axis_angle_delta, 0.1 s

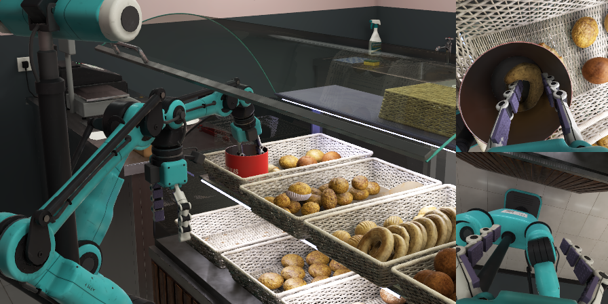R 171 -108 156, 0 0 -100, 0 -100 0, 116. L 705 441 65, 28 18 -94, 96 -12 26, 42. Camera -374 -1355 725, 46 84 -28, 87 -49 -2

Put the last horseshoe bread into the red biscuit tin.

right position: 0.0 0.0 0.0; rotation: 0.51 -0.86 0.00 0.1
left position: 0.0 0.0 0.8; rotation: 0.53 -0.84 -0.10 0.1
